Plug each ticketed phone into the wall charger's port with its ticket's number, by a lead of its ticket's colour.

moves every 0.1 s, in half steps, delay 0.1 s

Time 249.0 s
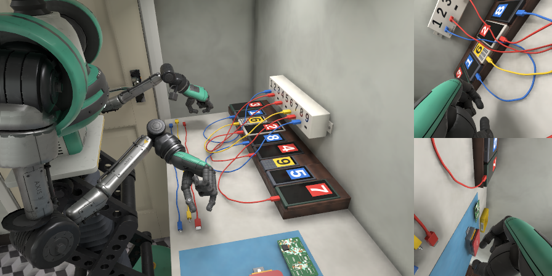C532 R494619366505555417600498506011t515528625i515565625m506544574r490540566l478539559e420605335 L487626502497595531400499494006t518468606i518438608m506457574r490459565l479461560e385604472

hold
B497501506
R500498500 B491502520
B484504536
B482504542
B485504534
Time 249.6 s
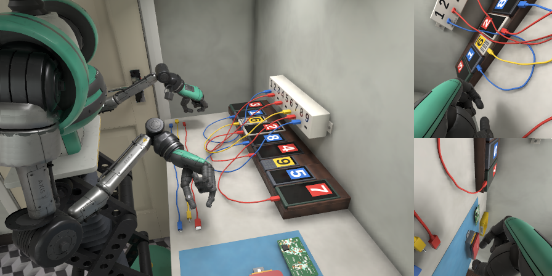C532 R494619369508555417600499509011t515528625i515565625m506544574r490540566l478539559e420605336 L481626505495595531400498490006t518468606i518438608m506457574r490459565l479461560e378604471

B493502516
hold
L511504500
hold
hold
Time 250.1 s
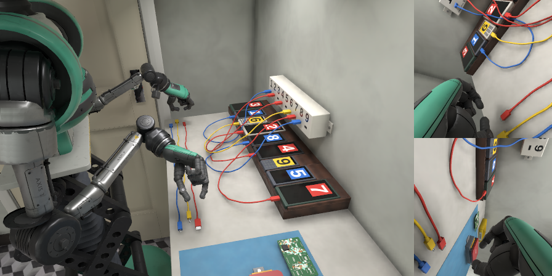C532 R490619376515555418599499517011t515528625i515565625m506544574r490540566l478539559e420605337 L467626510494595530401499483006t518468606i518438608m506457574r490459565l479461560e369604469

hold
hold
hold
hold
hold
